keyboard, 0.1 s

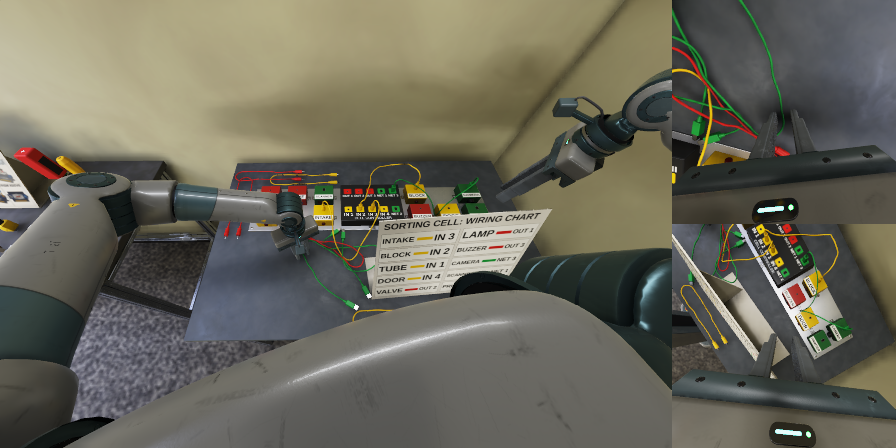R 418 429 355, -20 97 15, 61 1 79, 28. L -118 711 318, 0 100 0, -88 0 -47, 25. Base. Head -19 58. Camera 1524, 0 85 52, 100 0 0

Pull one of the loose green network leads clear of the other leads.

L> x25
